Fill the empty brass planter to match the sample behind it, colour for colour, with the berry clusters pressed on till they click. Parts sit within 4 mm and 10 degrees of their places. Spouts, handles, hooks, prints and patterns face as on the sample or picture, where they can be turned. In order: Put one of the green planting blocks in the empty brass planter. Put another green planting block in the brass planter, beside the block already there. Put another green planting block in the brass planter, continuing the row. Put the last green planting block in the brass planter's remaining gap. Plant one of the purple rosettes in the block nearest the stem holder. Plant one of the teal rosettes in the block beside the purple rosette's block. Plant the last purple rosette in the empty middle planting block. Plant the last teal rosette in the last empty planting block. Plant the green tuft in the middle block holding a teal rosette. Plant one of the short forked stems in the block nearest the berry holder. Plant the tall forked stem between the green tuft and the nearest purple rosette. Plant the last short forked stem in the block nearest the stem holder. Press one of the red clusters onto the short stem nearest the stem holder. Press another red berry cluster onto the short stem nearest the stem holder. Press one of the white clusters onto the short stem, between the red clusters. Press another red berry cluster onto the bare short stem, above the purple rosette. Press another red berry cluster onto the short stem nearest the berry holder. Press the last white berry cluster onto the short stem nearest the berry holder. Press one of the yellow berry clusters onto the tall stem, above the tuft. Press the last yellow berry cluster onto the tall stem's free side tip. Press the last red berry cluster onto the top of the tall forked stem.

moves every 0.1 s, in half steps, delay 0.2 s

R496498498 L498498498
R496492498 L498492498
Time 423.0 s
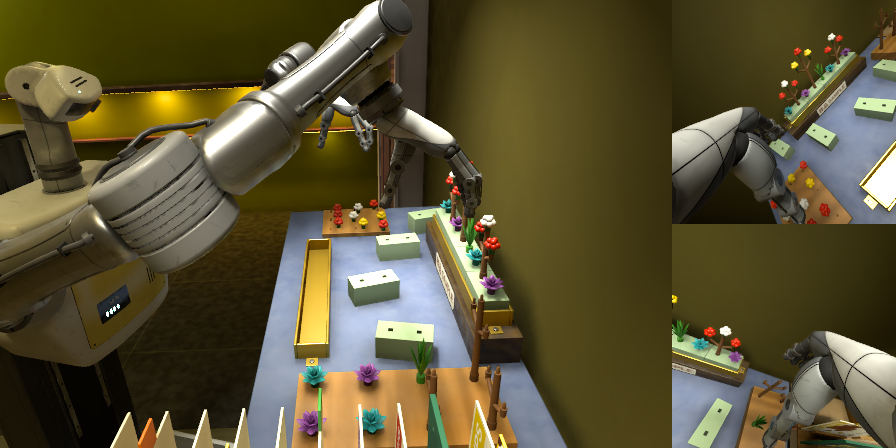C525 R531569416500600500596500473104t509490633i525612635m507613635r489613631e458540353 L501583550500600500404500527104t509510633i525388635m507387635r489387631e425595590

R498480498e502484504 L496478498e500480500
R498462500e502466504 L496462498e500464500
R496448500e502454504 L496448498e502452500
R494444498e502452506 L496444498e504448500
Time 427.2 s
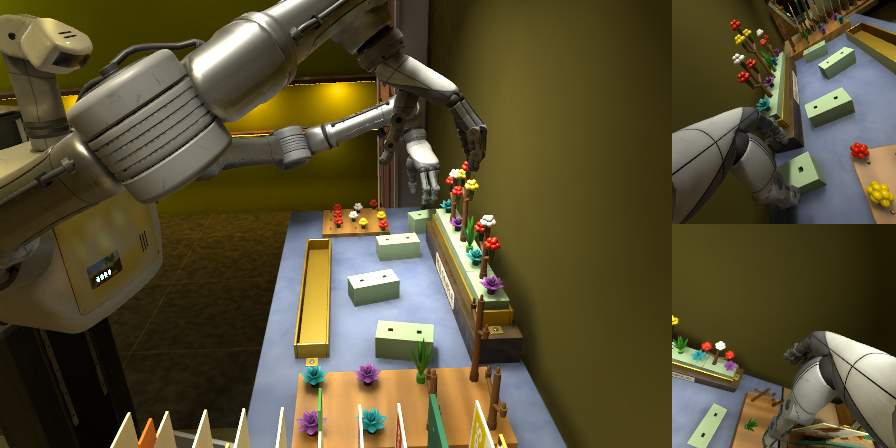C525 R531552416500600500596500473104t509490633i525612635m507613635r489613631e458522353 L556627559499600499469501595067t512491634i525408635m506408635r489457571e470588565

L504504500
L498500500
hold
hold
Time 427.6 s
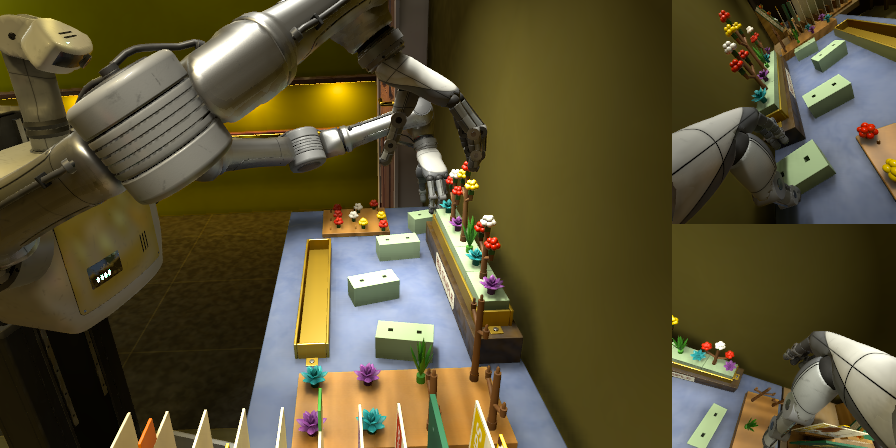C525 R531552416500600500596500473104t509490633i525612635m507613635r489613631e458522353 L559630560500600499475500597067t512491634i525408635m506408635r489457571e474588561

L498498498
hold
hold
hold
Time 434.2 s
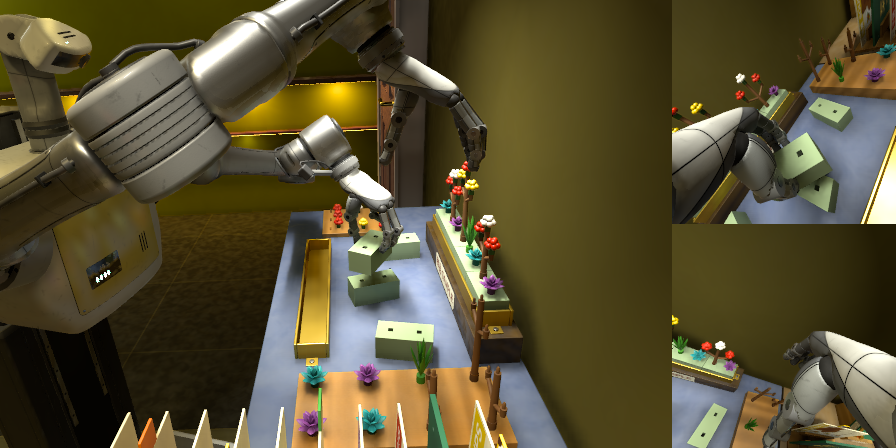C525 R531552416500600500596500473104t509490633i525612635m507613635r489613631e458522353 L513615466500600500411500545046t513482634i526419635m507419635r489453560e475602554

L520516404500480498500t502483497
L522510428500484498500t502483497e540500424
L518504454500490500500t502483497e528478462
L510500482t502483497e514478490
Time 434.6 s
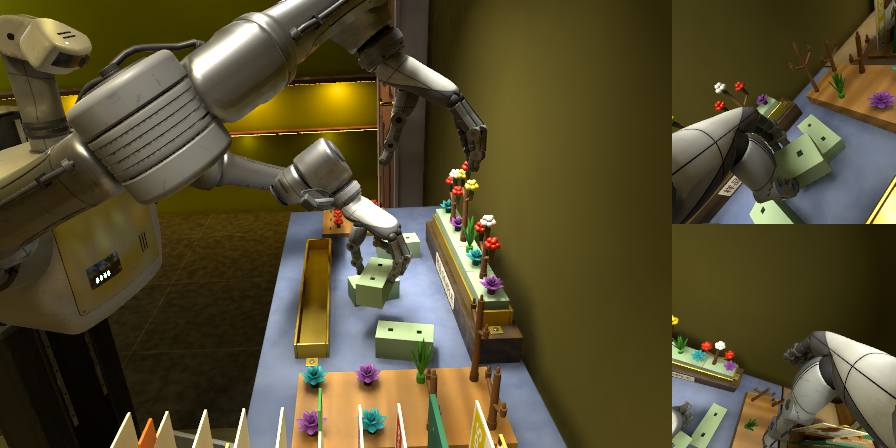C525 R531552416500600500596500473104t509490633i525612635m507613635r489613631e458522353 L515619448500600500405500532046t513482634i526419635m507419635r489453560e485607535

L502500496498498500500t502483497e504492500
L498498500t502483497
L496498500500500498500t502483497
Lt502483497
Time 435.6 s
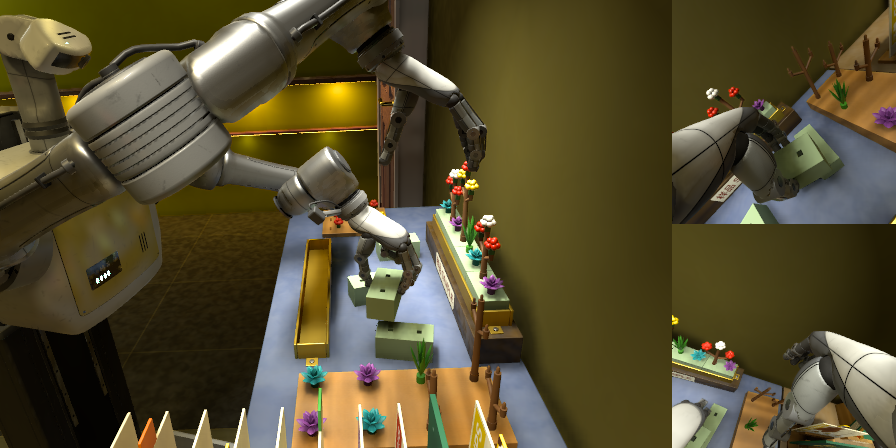C525 R531552416500600500596500473104t509490633i525612635m507613635r489613631e458522353 L518620442500600500404500527046t513482634i526419635m507419635r489453560e489604531

hold
B498502502
B491508510
B480518521
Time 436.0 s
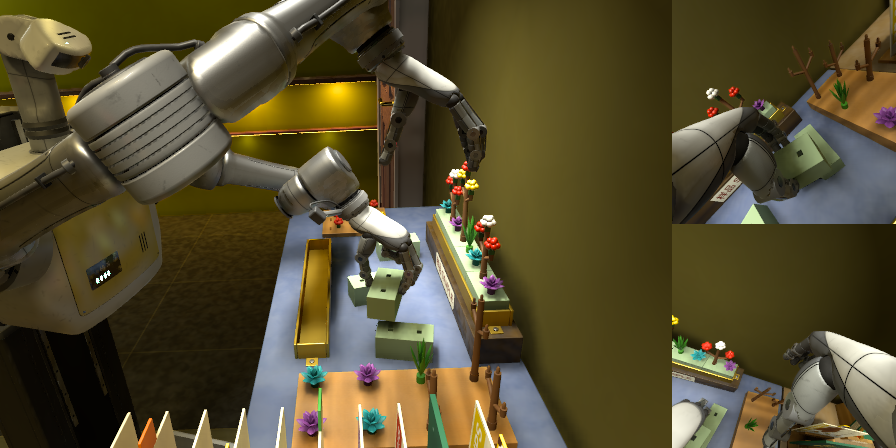C525 R531552417500600500596500473104t509490633i525612635m507613635r489613631e458522354 L518620442500600500404500527046t513482634i526419635m507419635r489453560e488604531

B470528532
B461535541
B456539546
B454540548
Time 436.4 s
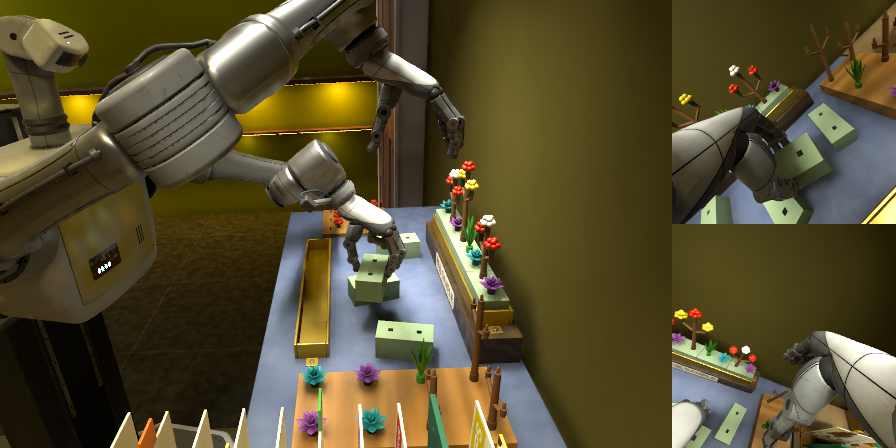C525 R525552437500600500598500480104t509490633i525612635m507613635r489613631e457522366 L511620462500600501402500520046t513482634i526419635m507419635r489453560e479604545

B455539547
B460534542
B468528535
B477520525
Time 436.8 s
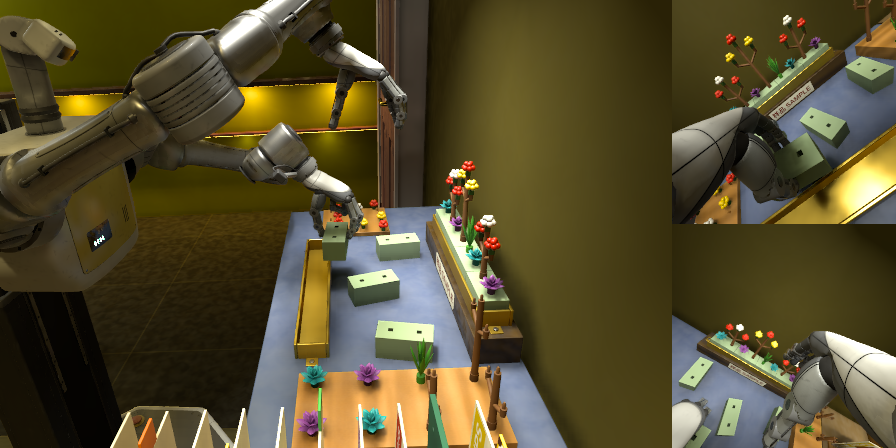C525 R510552481500600499600500494104t509490633i525612635m507613635r489613631e453522400 L492620503500600500400500507046t513482634i526419635m507419635r489453560e449604580

B488511513
hold
hold
hold
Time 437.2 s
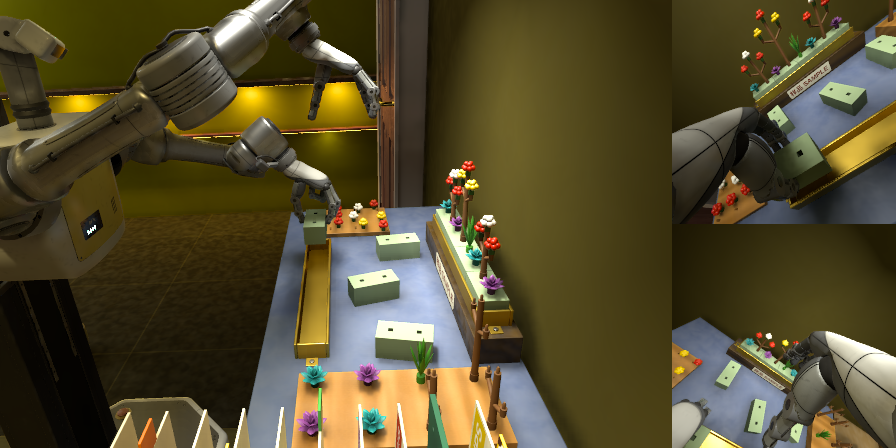C525 R501551499500600499600500500104t509490633i525612635m507613635r489613631e449523417 L482620520501600500400501500046t513482634i526419635m507419635r489453560e431604597

hold
hold
hold
hold
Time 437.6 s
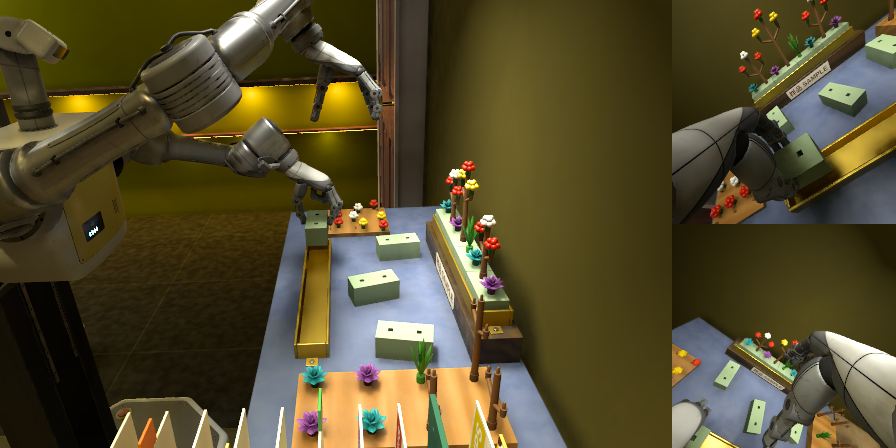C525 R502552498500600500600500500104t509490633i525612635m507613635r489613631e449522418 L483620519500600500400500500046t513482634i526419635m507419635r489453560e431604597

hold
hold
hold
L494498498500500496500
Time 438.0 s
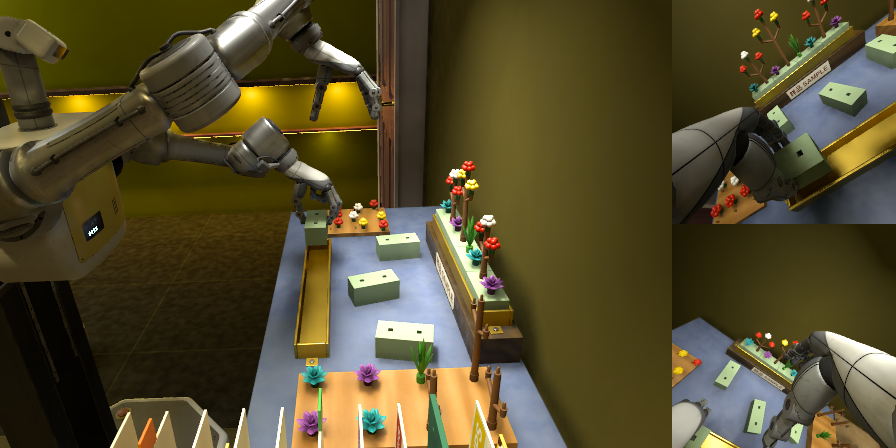C525 R502552498500600500600500500104t509490633i525612635m507613635r489613631e449522418 L483620519500600500400500500046t513482634i526419635m507419635r489453560e431604597

L492500494500500490500
L490508490500500484500
L490514490500500480500
L492522492500500486500
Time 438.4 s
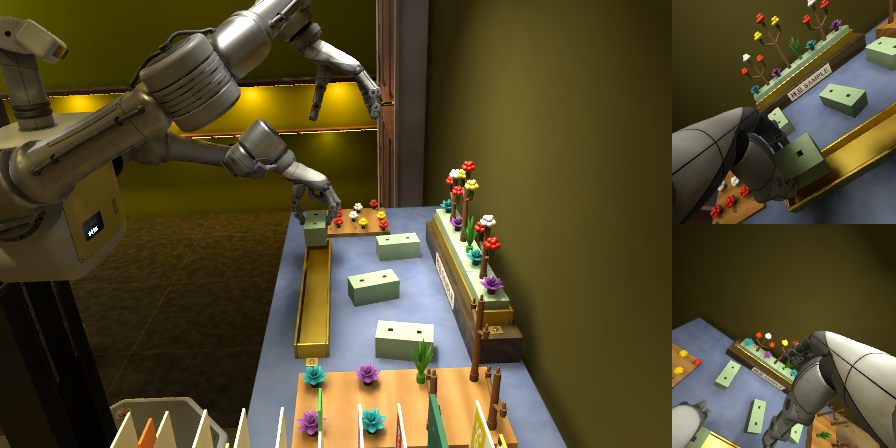C525 R502552498500600500600500500104t509490633i525612635m507613635r489613631e449522418 L482621518507600500400507500046t513482634i526419635m507419635r489453560e430606597

L494524494500500492500
L496520496
L496514498
L498506498
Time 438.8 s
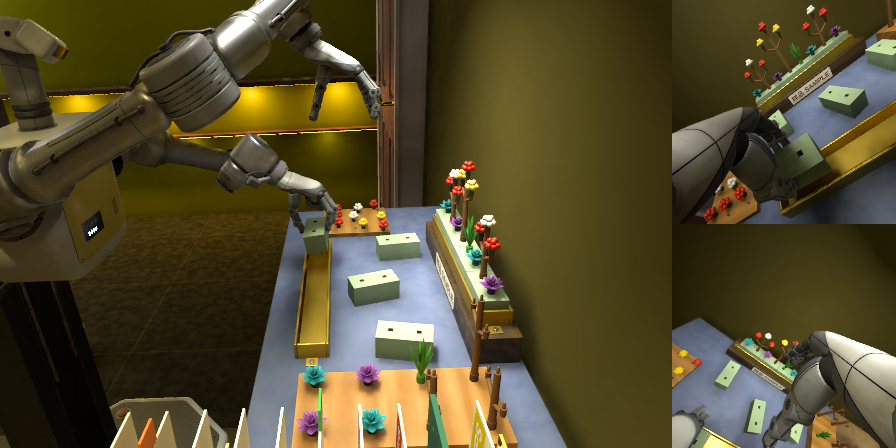C525 R502552498500600500600500500104t509490633i525612635m507613635r489613631e449522418 L482625518514599500401514500046t513482634i526419635m507419635r489453560e428609598

L498502498
hold
hold
hold
L500502502498498498500
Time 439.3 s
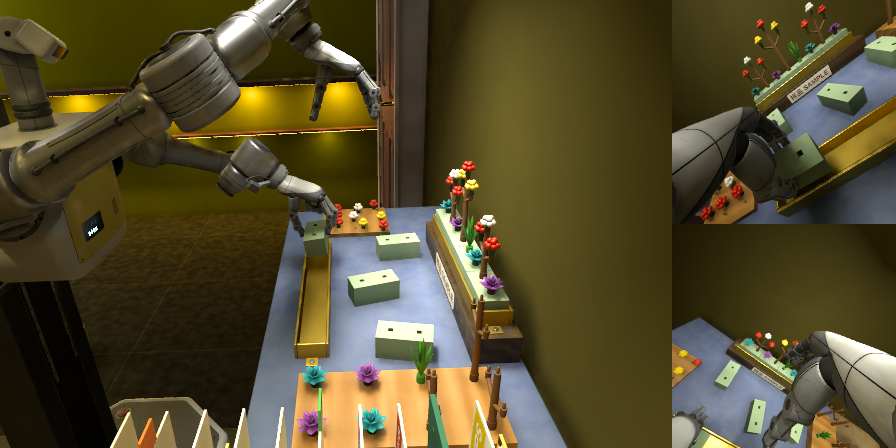C525 R502552498500600500600500500104t509490633i525612635m507613635r489613631e449522418 L482627518514599500401514500046t513482634i526419635m507419635r489453560e427611598

L500506506496498498500
L500512506
L498512502498500500500
L494510500
L492504498500500504500
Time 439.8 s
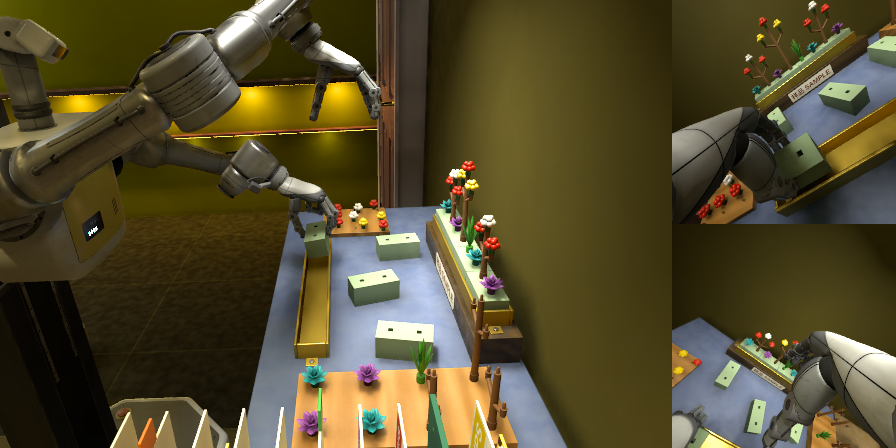C525 R502552498500600500600500500104t509490633i525612635m507613635r489613631e449522418 L482629519515599498401515499046t513482634i526419635m507419635r489453560e424612599

L498502498500500512500
L506504498500500518500
L508510498500500518500
L506514498500500512500
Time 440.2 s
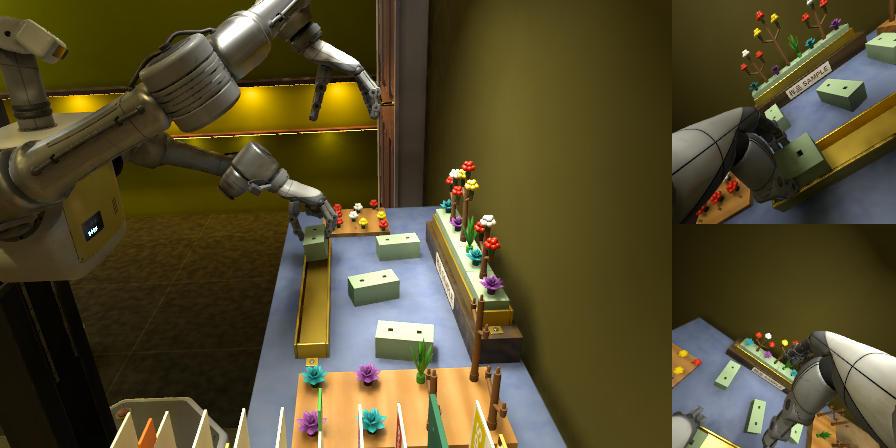C525 R502552498500600500600500500104t509490633i525612635m507613635r489613631e449522418 L481630519511599498401511499046t513481634i526419635m507419635r489453560e424612599

L504520500500500506500
L500522502
L498520502
L498514502
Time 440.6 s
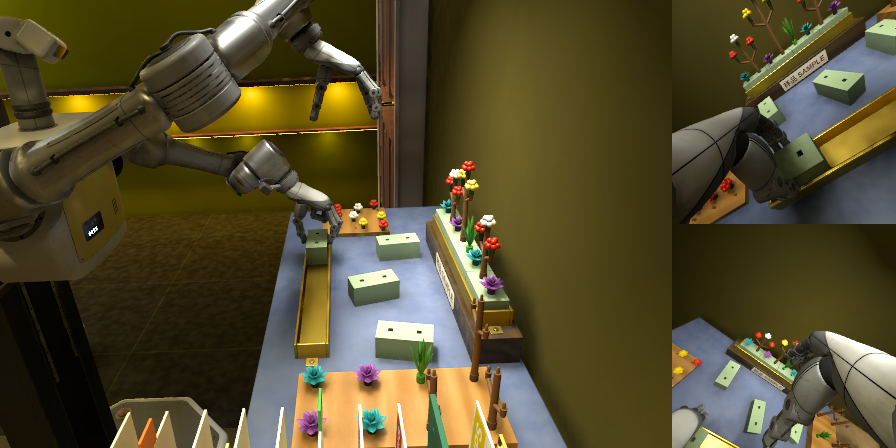C525 R502552498500600500600500500104t509490633i525612635m507613635r489613631e449522418 L483634519501600498400501499046t513481634i526419635m507419635r489453560e425613598

hold
L498500498
hold
hold
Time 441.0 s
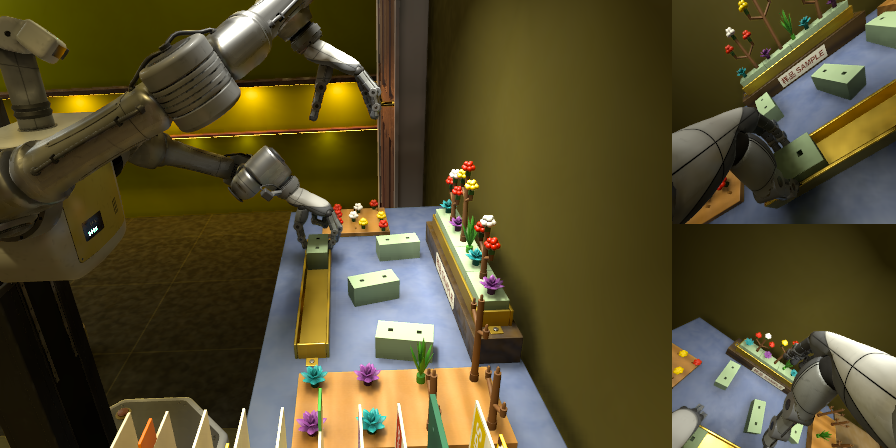C525 R502552498500600500600500500104t509490633i525612635m507613635r489613631e449522418 L483637519501600498400501499048t513482634i526419635m507418636r489453560e424614599

Lt502487498i499507499m499506499
Lt501496500i500502500m500502500
Lt500501500i500499500m501500500
Lm500499500
Li500499500
Lt500501500i500499500m500499500
Lt500503500i500497500m500497500
Lt499506500i500493500m500492500r500501503
Lm500491499r500503506
Lt500502500m500496500r500503507
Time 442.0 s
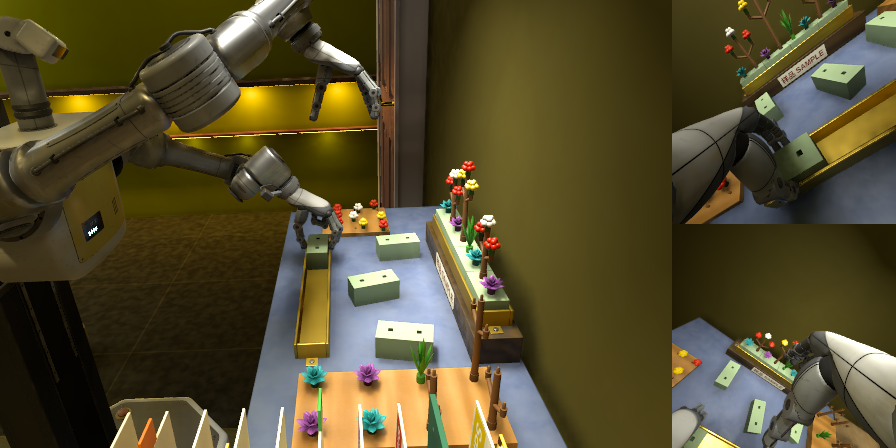C525 R502552498500600500600500500104t509490633i525612635m507613635r489613631e449522418 L483637519501600498400501499054t513485634i526415635m507415636r489453561e424614598

Lr500501506
Lr500500504
Lm500501500r500500503
hold
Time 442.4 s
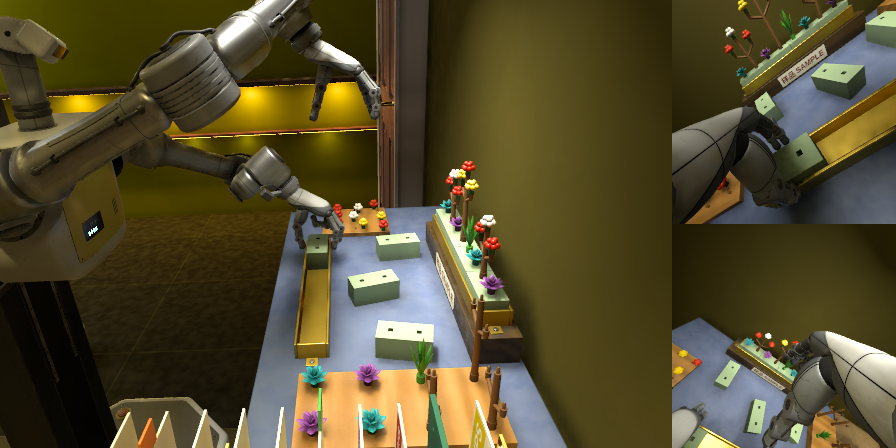C525 R502552498500600500600500500104t509490633i525612635m507613635r489613631e449522418 L483637519501600498400501499063t512488634i526410635m507409636r489456569e424614598

hold
L498492498e506490502
L498486498
L500476498500502500500
L502470500500504500500t500502500i500498500m500499500
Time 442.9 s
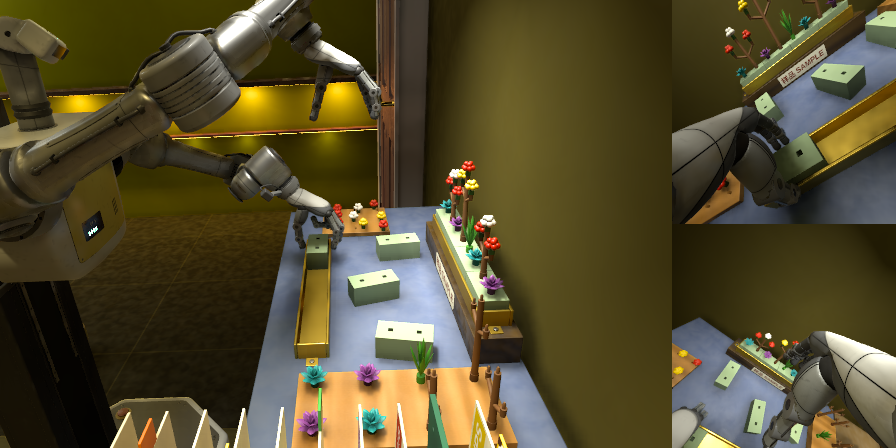C525 R502552498500600500600500500104t509490633i525612635m507613635r489613631e449522418 L483636519501600498400501499062t512488634i526410635m507410636r489456571e424612599

L510464500500512500500i500497500m500498500
L518466500502522500500
L528470500502530500500t500501500
L536474500500536500500
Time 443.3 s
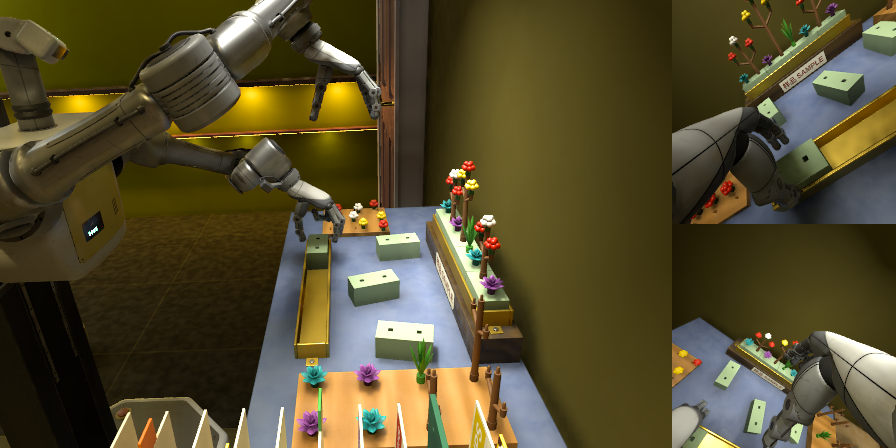C525 R502552498500600500600500500104t509490633i525612635m507613635r489613631e449522418 L485630519501600498400501505065t512490634i526408635m507409636r489456571e426608600

L540478502500536500500
L540482502500536500500
L542486500500536498500
L544490500500538498500
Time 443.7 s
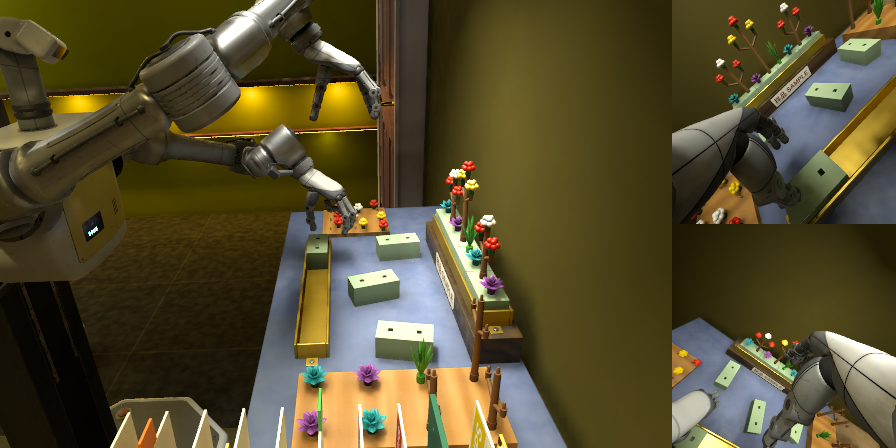C525 R502552498500600500600500500104t509490633i525612635m507613635r489613631e449522418 L492626520500600499405500530067t512490634i526408635m507408636r489456571e427601603

L544492502500536498500
L544494502498536498500
L544496502500536500500
L544498502500536500500
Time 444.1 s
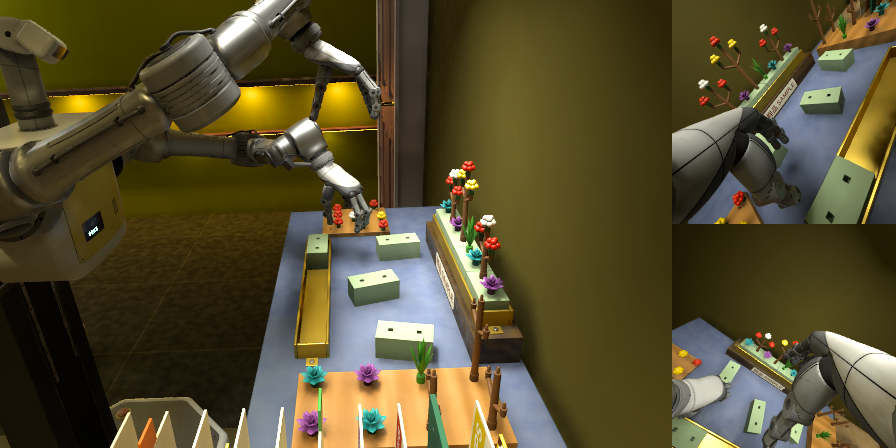C525 R502552498500600500600500500104t509490633i525612635m507613635r489613631e449522418 L502624521500600499416500555067t512490634i526408635m507408636r489456571e430596603

L542500500500536498500
L542500500500536498500
L544500502500536498500
L544502502500536498500
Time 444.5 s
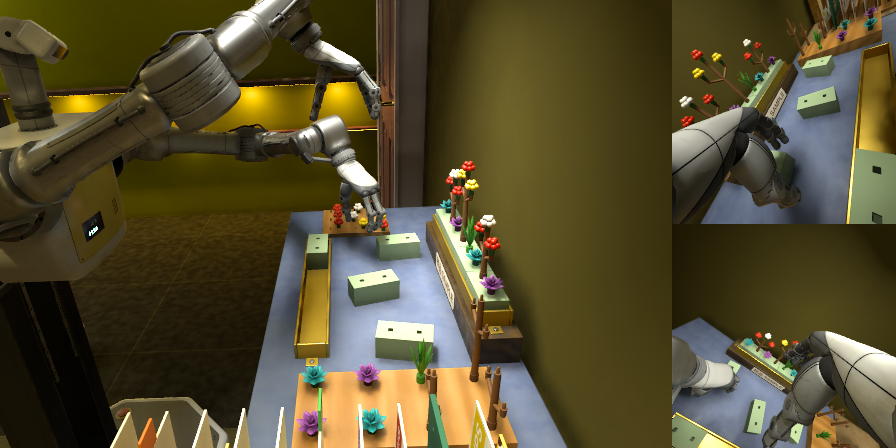C525 R502552498500600500600500500104t509490633i525612635m507613635r489613631e449522418 L512624521500600499434500575067t512490634i526408635m507408636r489456571e434592599

L542506500502536498500
L544506500502536500500
L542508500502536500500
L542508502500536498500
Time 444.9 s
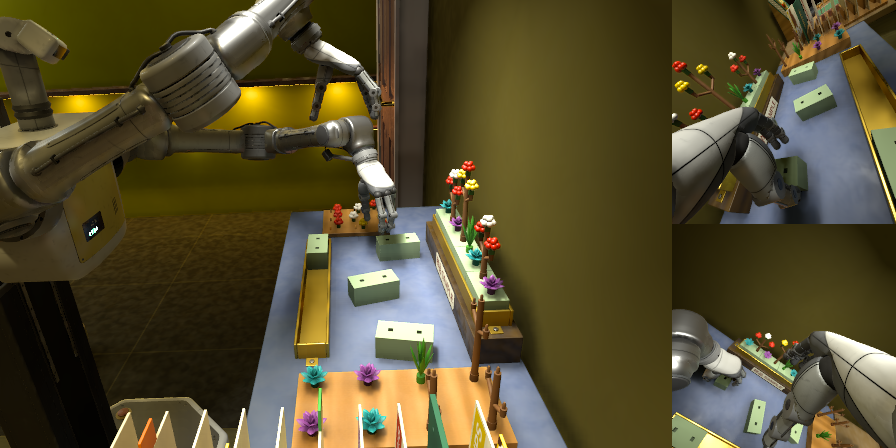C525 R502552498500600500600500500104t509490633i525612635m507613635r489613631e449522418 L521626522500600500456500590067t512490634i526408635m507408636r489456571e441589591

L538510502500534498500
L534510500502532498500
L524510498502524498500
L512506498502514498500
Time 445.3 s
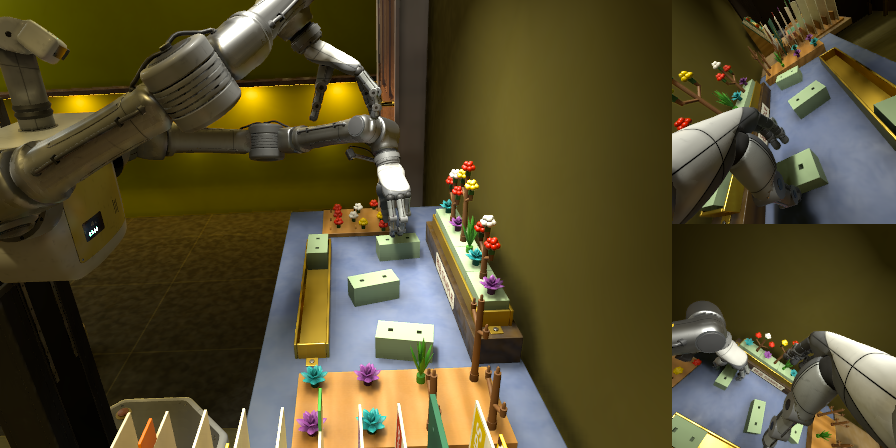C525 R502552498500600500600500500104t509490633i525612635m507613635r489613631e449522418 L530628522499600499478501597067t512490634i526408635m507408636r489456571e447587581

L502504500
hold
L498498498500500500500
L498498498
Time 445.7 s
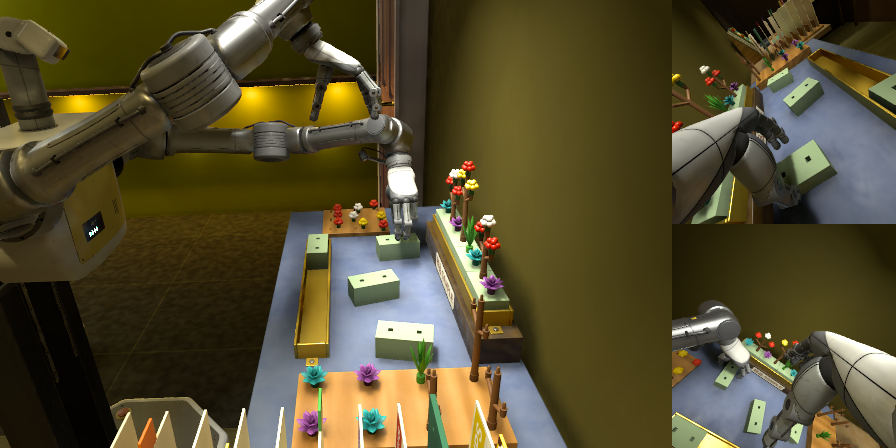C525 R502552498500600500600500500104t509490633i525612635m507613635r489613631e449522418 L533630522500600500490500599067t512490634i526408635m507408636r489456571e451585574

hold
hold
L496506498
L496516496
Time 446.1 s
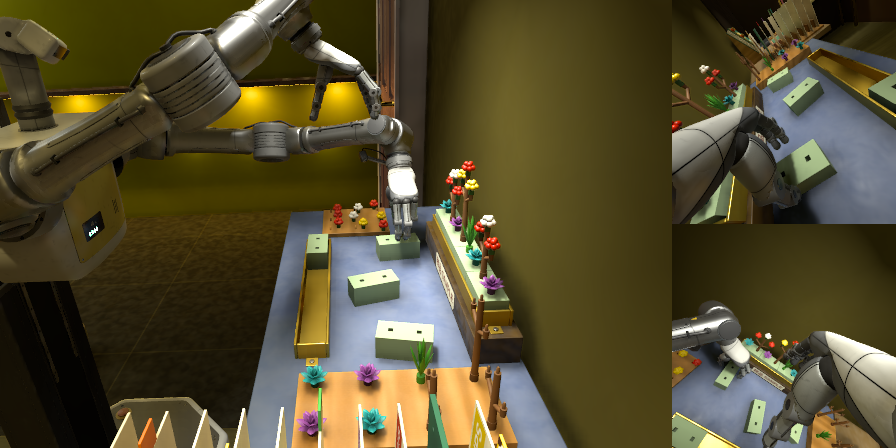C525 R502552498500600500600500500104t509490633i525612635m507613635r489613631e449522418 L534630522500600500490500599067t512490634i526408635m507408636r489456571e451585573

L496528496
L496532496
L496526498
L496514498
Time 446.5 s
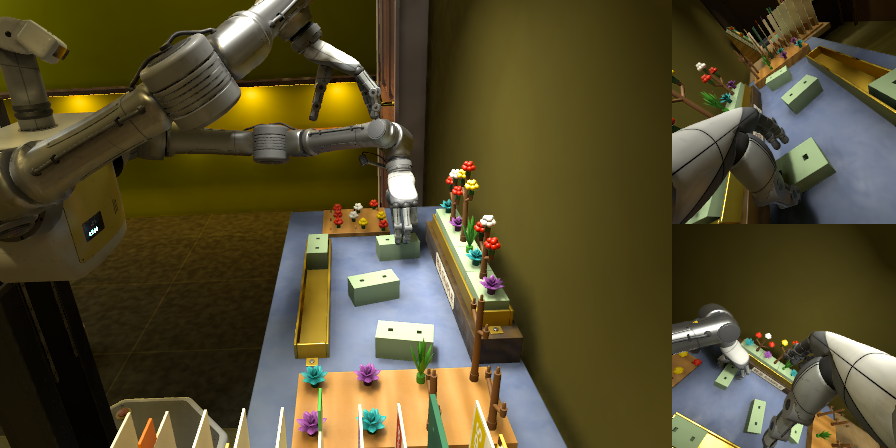C525 R502552498500600500600500500104t509490633i525612635m507613635r489613631e449522418 L533634522500600500490500600067t512490634i526408635m507408636r489456571e451587573

L496504500
hold
Lt500498500i500502500m500502500
Lt501495500i500505500m500505500
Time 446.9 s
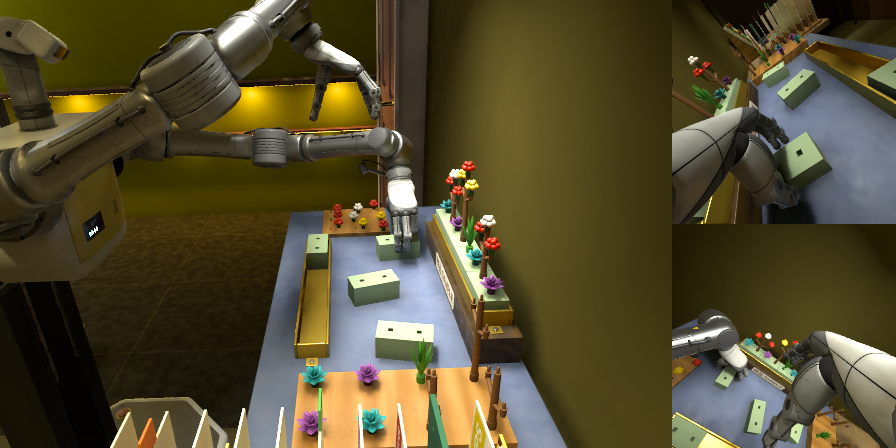C525 R502552498500600500600500500104t509490633i525612635m507613635r489613631e449522418 L533638522500600500490500599067t512490634i526408635m507408636r489456571e451589572

Lm500505500
Lt501496500i500505500m500505500
L496498498t501496500i500505500m500505500
Lt501496500i500505500m500505500
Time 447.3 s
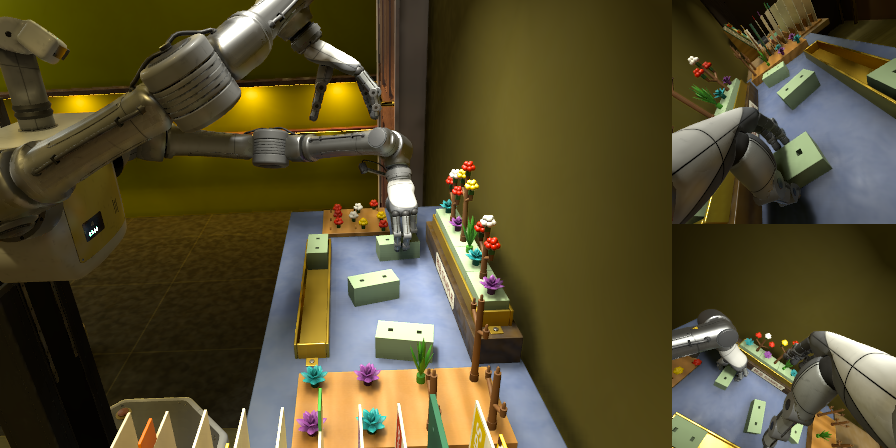C525 R502552498500600500600500500104t509490633i525612635m507613635r489613631e449522418 L533638522500600500490500599057t513486634i526412635m507413636r489456571e450589572

Lt501496500i500505500m500506500
Lt500501500i500505500m500502500
Lt500499500i499500500
Lt501492499i499502500m500503499r500500499
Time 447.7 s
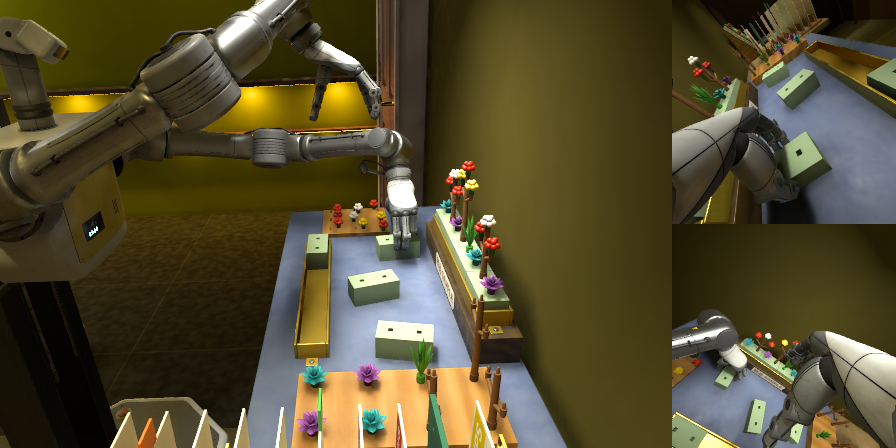C525 R502552498500600500600500500104t509490633i525612635m507613635r489613631e449522418 L533638522500600500490500599049t513483634i526418635m507418636r489456571e450589572

Lt501484498i499505499m500506498r500500497
Lt501481497i499508498m500508497
Lt501483497m500509497r500500497
Lt501482497i500509499m499510498r500500497
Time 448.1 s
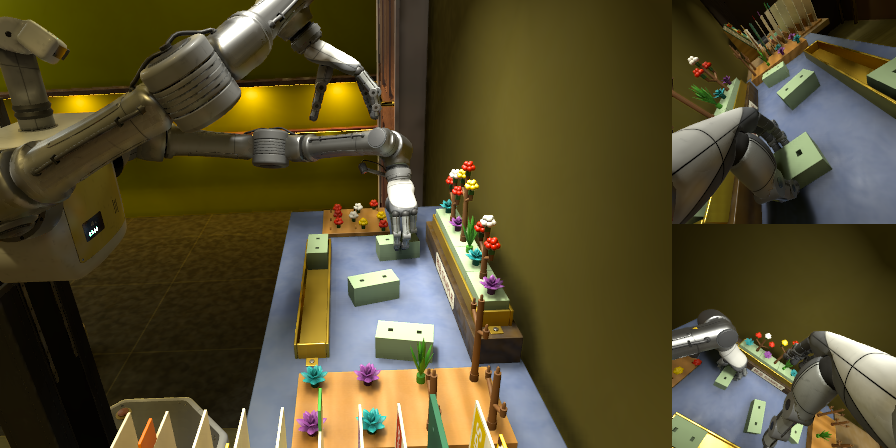C525 R502552498500600500600500500104t509490633i525612635m507613635r489613631e449522418 L533638522500600500490500599047t513482634i525419635m507419635r489456569e450589572

Lt501482497r500500497
Lt501482497r500499497
Lt501482497r500499497
L498496498t501482497r500499497
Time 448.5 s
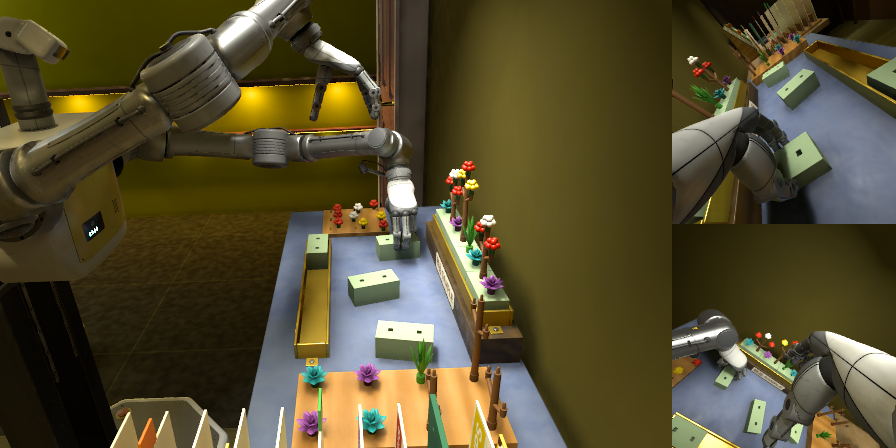C525 R502552498500600500600500500104t509490633i525612635m507613635r489613631e449522418 L533638522500600500490500599046t513482634i526419635m507419635r489456566e450589572

L498492498t501482497r500499497
L496488498t501482497
L494482496500498500500t501482497r500499498e502486500
L490476494500494500500t501482497r500499499
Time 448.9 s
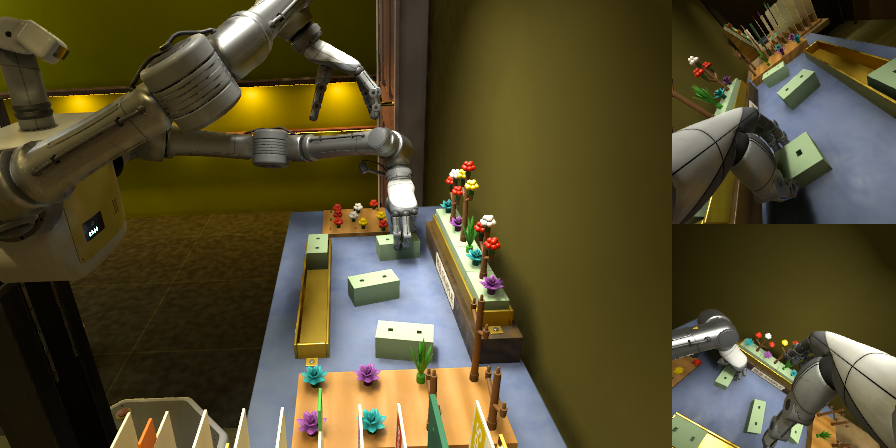C525 R502552498500600500600500500104t509490633i525612635m507613635r489613631e449522418 L533638522500600500490500599046t513482634i526419635m507419636r489455562e451589572

L478472488500484498500t501482497
L466472482498474498500t501482497
L456474476498466496500t501482497
L452476472498462496500t501482497
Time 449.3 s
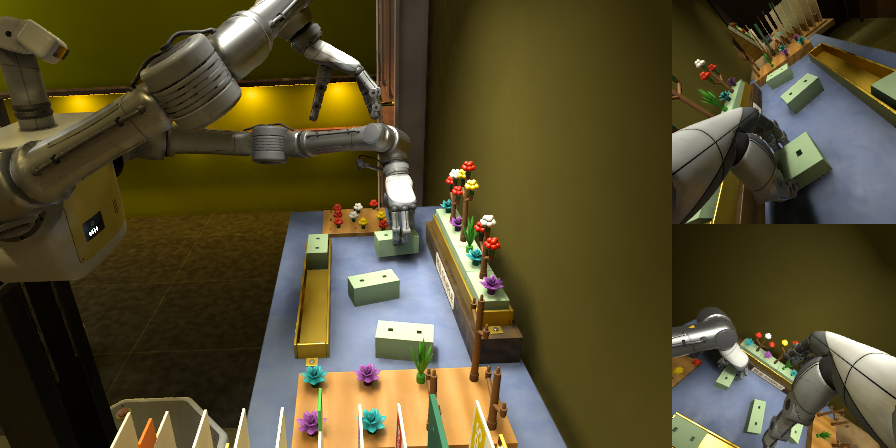C525 R502552498500600500600500500104t509490633i525612635m507613635r489613631e449522418 L531634521500600500484500599046t513482634i526419635m507419636r489454560e449588577

L450480470496462498500t500482497
L450482470496462498500t500482497
L450482470496462498500t500482497
L450480470496462498500t500482497
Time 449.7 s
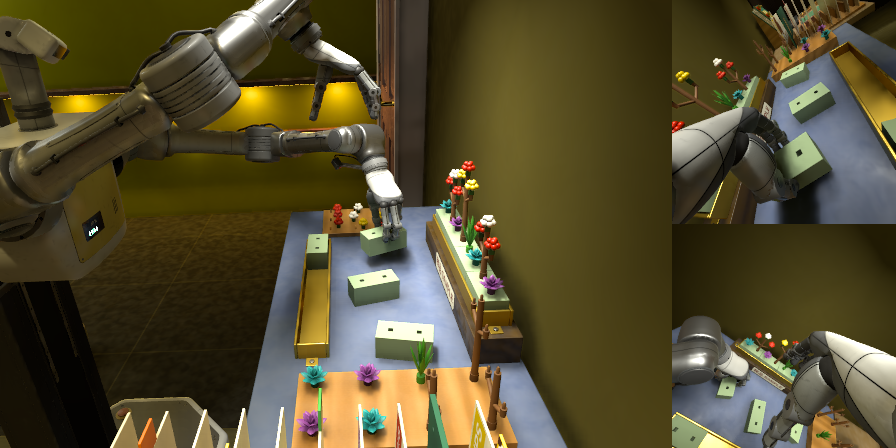C525 R502552498500600500600500500104t509490633i525612635m507613635r489613631e449522418 L522629516503600499459502591046t513482634i526419635m507419636r489454560e442591589

L450482470496462498500t500482497
L450482470496462496500t500482497
L450484468496462498500t500482497
L450484468496462498500t500482497
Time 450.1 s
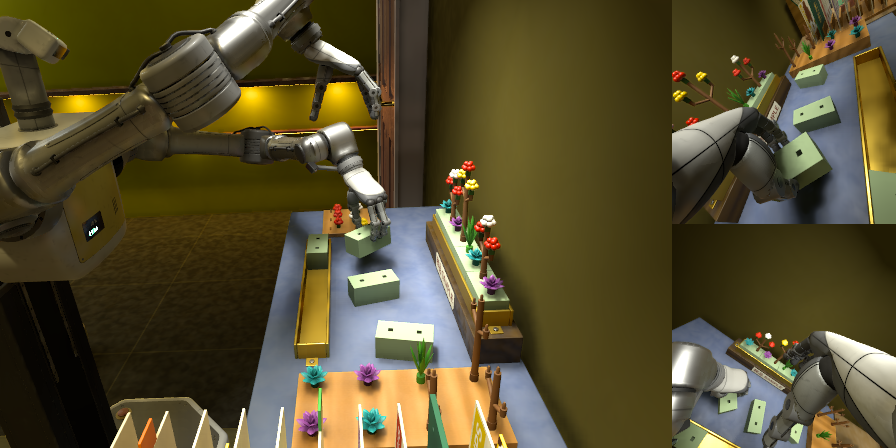C525 R502552498500600500600500500104t509490633i525612635m507613635r489613631e449522418 L513625510506600498436505576046t513482634i526419635m507419636r489454560e437594595

L450486470498462498500t500482497
L450486470498460498500t500482497
L450488468498460498500t500482497
L448490468498462498500t500482497
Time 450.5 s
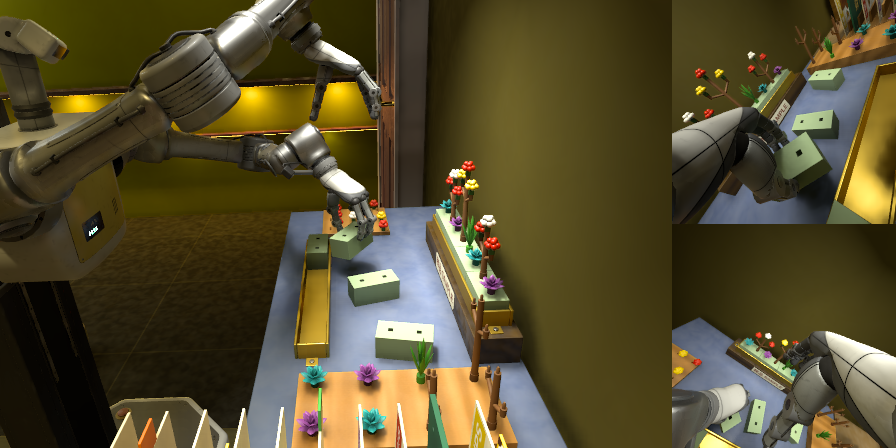C525 R502552498500600500600500500104t509490633i525612635m507613635r489613631e449522418 L502622504509600497417509555046t513482634i526419635m507419636r489454560e436599594

L448492468498462498500t500482497
L448494468500462498500t500482497m500509498
L450500468500462498500t500482497
L454506468500464498500t500482497
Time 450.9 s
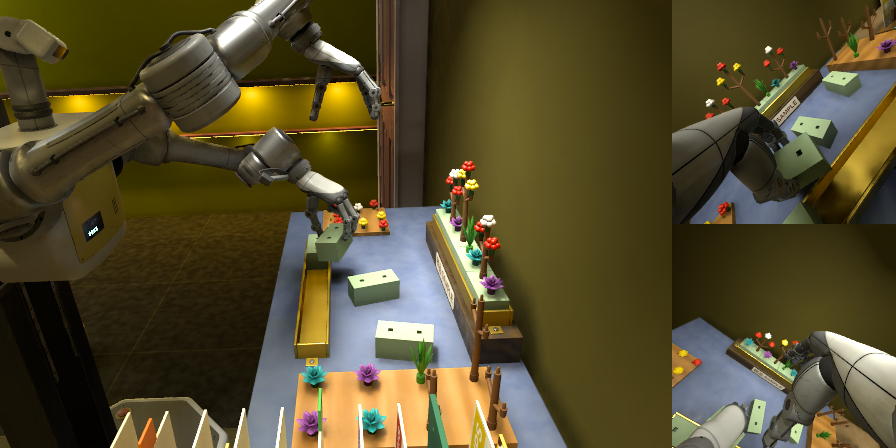C525 R502552498500600500600500500104t509490633i525612635m507613635r489613631e449522418 L491620497512599498404512526046t513482634i526419635m507419636r489454560e439606583

L464516476500474500500t500482497
L476526484500482500500t500482497
L488528492t500482497
L494524496t500482497
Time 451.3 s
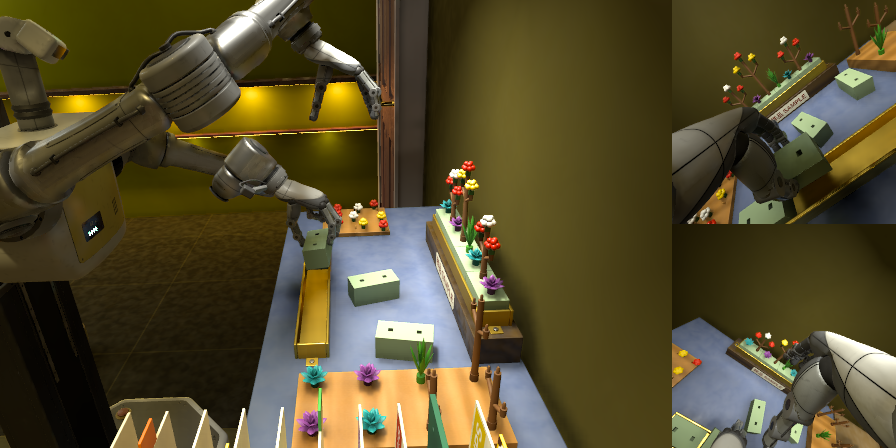C525 R502552498500600500600500500104t509490633i525612635m507613635r489613631e449522418 L483622492514599499401514503046t513482634i526419635m507419636r489454560e441612573

L498514500t500482497
L498506500t500482497
Lt500482497
Lt500482497
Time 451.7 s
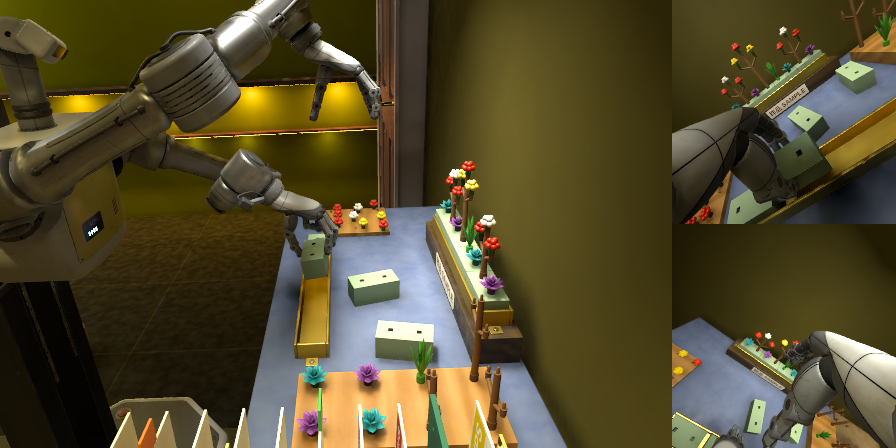C525 R502552498500600500600500500104t509490633i525612635m507613635r489613631e449522418 L482627491514599500401514501046t513482634i526419635m507419636r489454560e440614573

Lt500482497
Lt500482497
L498498500t500482497
L498500504502498500500t500482497
L498506508t500482497
L498510506t500482497
L496512504t500482497
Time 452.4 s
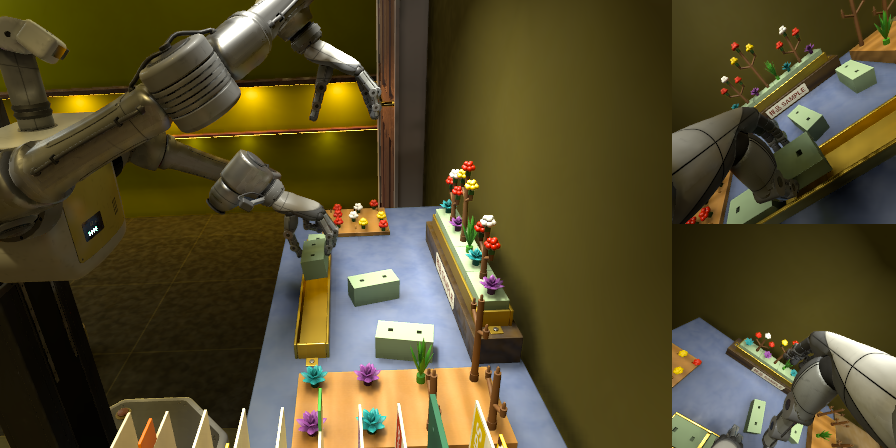C525 R502552498500600500600500500104t509490633i525612635m507613635r489613631e449522418 L482627492514599500401514500046t513482634i526419635m507419636r489454560e440614573

L492508500t500482497
L492504500500500504500t500482497
L498504498500500512500t500482497
L506506498500500520500t500482497
